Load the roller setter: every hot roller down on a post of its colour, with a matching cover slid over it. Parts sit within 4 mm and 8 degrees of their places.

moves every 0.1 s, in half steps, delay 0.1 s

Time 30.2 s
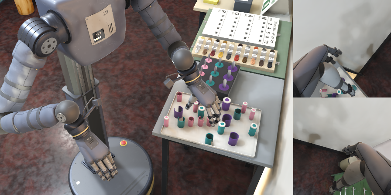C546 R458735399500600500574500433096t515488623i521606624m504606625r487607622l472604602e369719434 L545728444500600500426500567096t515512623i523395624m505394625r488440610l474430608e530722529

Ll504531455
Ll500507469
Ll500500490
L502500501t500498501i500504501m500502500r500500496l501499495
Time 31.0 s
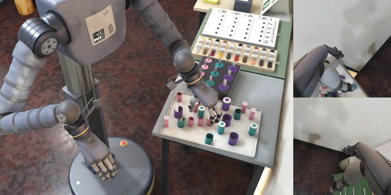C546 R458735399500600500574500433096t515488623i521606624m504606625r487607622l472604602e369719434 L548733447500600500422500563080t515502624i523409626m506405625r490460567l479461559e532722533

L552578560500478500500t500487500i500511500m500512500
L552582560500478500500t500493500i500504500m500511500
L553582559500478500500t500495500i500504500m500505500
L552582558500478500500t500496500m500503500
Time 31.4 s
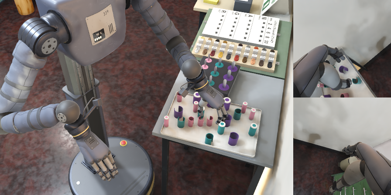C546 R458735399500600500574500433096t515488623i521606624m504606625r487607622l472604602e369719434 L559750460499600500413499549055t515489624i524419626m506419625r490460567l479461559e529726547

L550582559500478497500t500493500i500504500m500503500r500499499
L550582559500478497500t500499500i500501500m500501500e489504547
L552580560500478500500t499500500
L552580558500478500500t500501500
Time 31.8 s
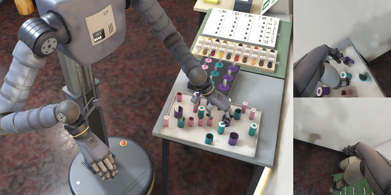C546 R458735399500600500574500433096t515488623i521606624m504606625r487607622l472604602e369719434 L570768472500600500406500534048t515484624i524422626m506421625r490459566l479461559e526728558

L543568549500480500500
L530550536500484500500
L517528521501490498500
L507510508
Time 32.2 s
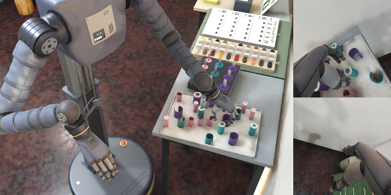C546 R458735399500600500574500433096t515488623i521606624m504606625r487607622l472604602e369719434 L579781482499600500402499521048t515485624i524422626m506421625r490459566l479461559e524729562

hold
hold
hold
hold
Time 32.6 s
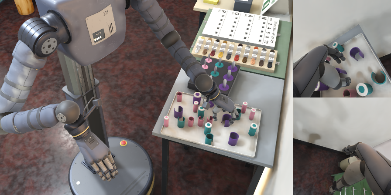C546 R458735399500600500574500433096t515488623i521606624m504606625r487607622l472604602e369719434 L579781482500600500402500521048t515485624i524422626m506421625r490459566l479461559e524729562

hold
L481496498500494500500
L461492498500488500500
L441492498498484499500
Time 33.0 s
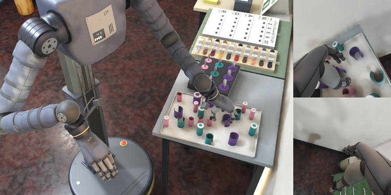C546 R458735399500600500574500433096t515488623i521606624m504606625r487607622l472604602e369719434 L575781482500600500401500516048t515485624i524422626m506421625r490459566l479461559e521731562

L431494497500482500500
L440504496500482500500
L458512498500486500500e476510492
L480512500500492500500
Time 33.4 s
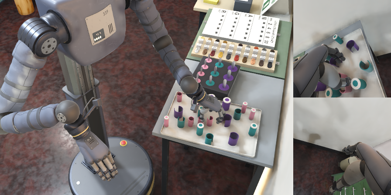C546 R458735399500600500574500433096t515488623i521606624m504606625r487607622l472604602e369719434 L563781482500600500400500504048t515485624i524422626m506421625r490459566l479461559e514734561

hold
hold
hold
L486500499500504500500
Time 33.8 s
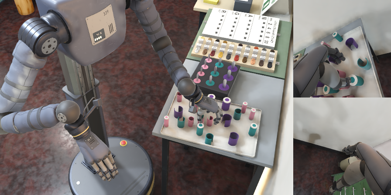C546 R458735399500600500574500433096t515488623i521606624m504606625r487607622l472604602e369719434 L562782482500600500400500503048t515485624i524422626m506421625r490459566l479461559e513734560

L471500498500510500500
L463500499500512500500
L467500500500510500500
L480502500502506501500
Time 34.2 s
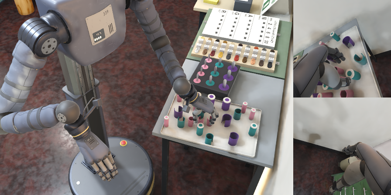C546 R458735399500600500574500433096t515488623i521606624m504606625r487607622l472604602e369719434 L556782481500600500400500509048t515485624i524422626m506421625r490459566l479461559e512735562

hold
hold
L500500500
L500502500t500496500i500505500m500504500
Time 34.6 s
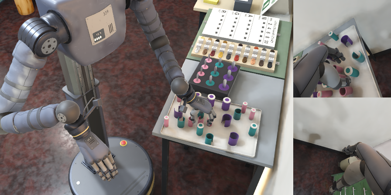C546 R458735399500600500574500433096t515488623i521606624m504606625r487607622l472604602e369719434 L555782481500600500401500511048t515485624i524422626m506421625r490459566l479461559e511735563

L499520502t500495500i500506500m500505500
L500540500i500506500m500505500
L500544500t500496500i500506500m500505500
L500536500t500496500i500506500m500505500
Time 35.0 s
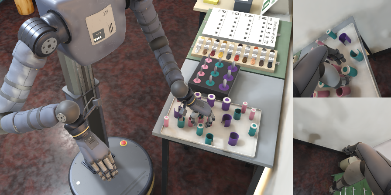C546 R458735399500600500574500433096t515488623i521606624m504606625r487607622l472604602e369719434 L555789481500600501401500511037t515480624i524429626m506427625r490459566l479461559e510735562

L500520500t500496500i500506500m500505500
L499508502498502499500t500496500i500506500m500505500
L499500502t500496500i500506500m500505500
Lt500496500i500507500m500505500
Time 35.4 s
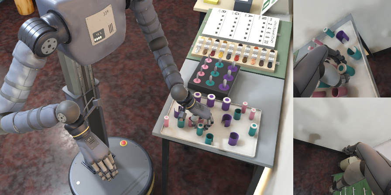C546 R458735399500600500574500433096t515488623i521606624m504606625r487607622l472604602e369719434 L555791481500600500401500512026t515475624i524436626m506434625r490459566l479461559e509735563

Lt499500500i500502499m500505500
Lm500505500
Lt500496499i499504499m500501499
L500496500t501490498i499506499m500501499r500500499l500500499
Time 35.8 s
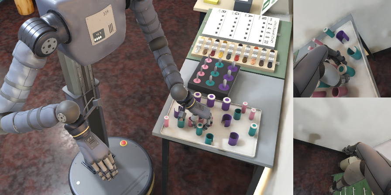C546 R458735399500600500574500433096t515488623i521606624m504606625r487607622l472604602e369719434 L555791481500600500401500512024t515477625i524438625m506437626r490459566l479461559e509735563

L500480500t501488498i499507499m500502499r500500497l500500497
L502460501m500503499e512496507
L506434512t502490498m500504498r500500497l501500497e519492515
L509416527i499507498r500500497e520490526
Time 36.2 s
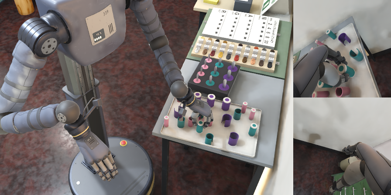C546 R458735399500600500574500433096t515488623i521606624m504606625r487607622l472604602e369719434 L555783482501600500401501512022t514475625i524439626m506436625r490460563l479461556e511734565

L517418551t502490498l501499498e520484546
L525432575t502488497i498508497m500504498r500500497l500500498e521476567
L532450593t502487497i498509497m500505498l500500498e519468583
L536468601r500499497l500500498e514460594
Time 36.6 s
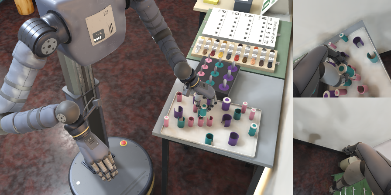C546 R458735399500600500574500433096t515488623i521606624m504606625r487607622l472604602e369719434 L559769494501600500401501512022t515475625i524439626m506437625r491460560l479460554e515731573

L538482605l500499498e508452597
L538490605e505444598
L537494607m500504499r499499499l500499499e502436595
L537494607502498501500e498428592
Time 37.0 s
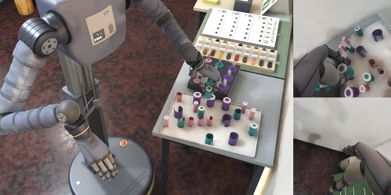C546 R458735399500600500574500433096t515488623i521606624m504606625r487607622l472604602e369719434 L567765517500600500401500512021t515475625i524439626m506437625r491459557l479459552e517721594

L537494607e495422585
L538496608r500499499l500499499
L537496607
L538494605
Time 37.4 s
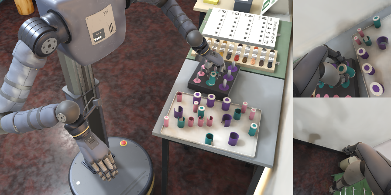C546 R458735399500600500574500433096t515488623i521606624m504606625r487607622l472604602e369719434 L576764543500600500401500511022t515475625i524439626m506437625r490457556l478458551e515701617

L538494605
L537494607
L537494607e464460533
L537496607e453488522
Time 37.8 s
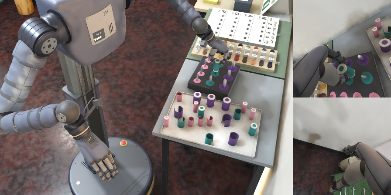C546 R458735399500600500574500433096t515488623i521606624m504606625r487607622l472604602e369719434 L585763565500600500401500511022t515475625i524439626m506437625r490457556l478458551e509688626

L538498608e449510511
L536502604e456522501
L528512582e472522496
L518520555e485522493
